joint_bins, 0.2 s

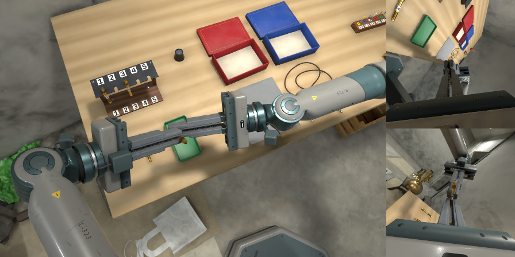R joints 28 63 -49 118 -29 -10 -133, 654 -249 217, 81 58 -6, 45 -56 70, 7. L joints 81 -17 -69 10 -53 97 33, 642 -232 241, -53 -71 -46, 34 -67 66, 6. Torso joints 738. Camera 549 -82 782, 11 -32 -94, -90 -44 4

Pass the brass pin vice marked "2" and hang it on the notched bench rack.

128 128 128 128 128 128 128 0 128 128 128 129 128 128 128 69 128
